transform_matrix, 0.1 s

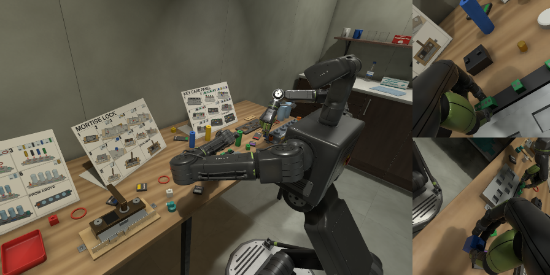R 376 -301 104, 0 1 -100, -17 99 1, 17, tips 14 30 124, 23 61 125, 7 62 125, -10 43 56, -22 42 51. L 462 100 33, 3 0 -100, -100 -1 -3, 1, tips 16 -35 123, 16 -58 125, 7 -45 63, -10 -43 56, -22 -42 51. Base. Camera -157 785 703, 59 -63 -50, -70 -71 7
right matrix: -0.985 -0.170 -0.004 0.376 -0.170 0.985 0.008 -0.301 0.003 0.008 -1.000 0.104; gripper: 0.017; thumb: 0.014 0.030 0.124; index: 0.023 0.061 0.125; middle: 0.007 0.062 0.125; ring: -0.010 0.043 0.056; little: -0.022 0.042 0.051
left matrix: 0.011 -0.999 0.030 0.462 -1.000 -0.011 0.001 0.100 0.000 -0.030 -1.000 0.033; gripper: 0.001; thumb: 0.016 -0.035 0.123; index: 0.016 -0.058 0.125; middle: 0.007 -0.045 0.063; ring: -0.010 -0.043 0.056; little: -0.022 -0.042 0.051
base: 0.000 0.000 0.000

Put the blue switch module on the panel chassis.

right matrix: -0.985 -0.170 -0.005 0.376 -0.171 0.985 0.007 -0.301 0.004 0.008 -1.000 0.104; gripper: 0.002; thumb: 0.016 0.050 0.117; index: 0.022 0.051 0.122; middle: 0.006 0.052 0.122; ring: -0.011 0.042 0.056; little: -0.022 0.042 0.050
left matrix: 0.012 -1.000 0.024 0.461 -1.000 -0.011 0.003 0.101 -0.003 -0.024 -1.000 0.023; gripper: 0.000; thumb: 0.018 -0.054 0.116; index: 0.019 -0.040 0.117; middle: 0.007 -0.045 0.062; little: -0.021 -0.041 0.051
